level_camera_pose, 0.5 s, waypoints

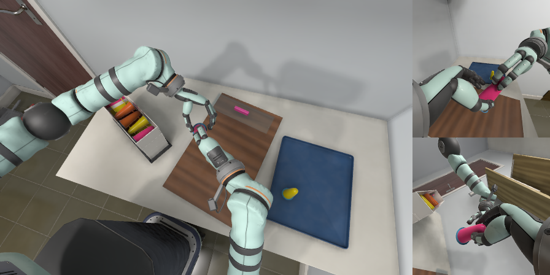R -30 455 210, -22 67 70, -50 -70 51, 17, tips 13 25 104, 18 54 105, 3 55 105. L -38 464 250, 9 72 -68, -98 -5 -18, 38, tips 13 -14 104, 18 -64 106, 3 -65 105. Base. Camera 760, -4 91 42, 100 5 0
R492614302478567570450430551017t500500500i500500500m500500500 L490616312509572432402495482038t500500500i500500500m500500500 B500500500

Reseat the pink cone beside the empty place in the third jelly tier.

R492614303479568571449431551002t501510497i499493498m500496499 L491617311508573432402494482038
